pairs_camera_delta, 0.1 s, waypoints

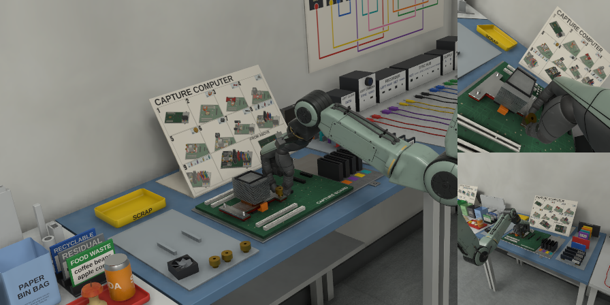R 131 89 1517, 11 92 36, -58 -24 78, 8, tips 16 37 149, 24 74 151, 8 54 85, -14 50 75. Base. Camera 1493, -11 -93 -36

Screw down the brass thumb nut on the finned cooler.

position x=+0 y=-1 z=-1 rotation rx=-0.4 ry=+0.2 rz=-0.3 thumb thumb_x=+6 thumb_y=-2 thumb_z=+0 index index_x=-3 index_y=+2 index_z=+0 middle middle_x=+0 middle_y=+0 middle_z=-1 ring ring_x=+0 ring_y=+0 ring_z=-1 | base forward=+0 left=+0 turn_left=+0.0
